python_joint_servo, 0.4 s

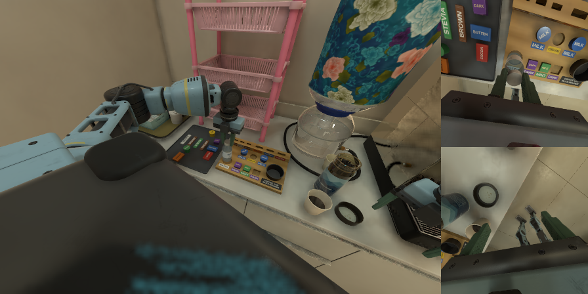R joints 89 43 -77 102 86 -98 92, 450 -216 162, 0 0 -100, -56 -83 0, 100. L joints 92 55 -86 97 87 -90 54, 463 323 134, -1 0 -100, 21 -98 0, 28. Torso joints 520. Base. Head 39 43. Camera 72 52 549, 57 45 -68, 62 -78 0
right.servo_j([1.546, 0.753, -1.352, 1.781, 1.495, -1.709, 1.607])
right.gripper.move(0.100)
left.servo_j([1.598, 0.959, -1.500, 1.697, 1.525, -1.577, 0.950])
left.gripper.move(0.028)
torso.move(0.520)
base.move(0.000, 0.000, 0.000)
head.move(0.672, 0.753)

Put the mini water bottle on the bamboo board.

right.servo_j([1.546, 0.753, -1.352, 1.782, 1.495, -1.709, 1.608])
left.servo_j([1.591, 0.943, -1.501, 1.677, 1.526, -1.580, 0.946])
left.gripper.move(0.024)
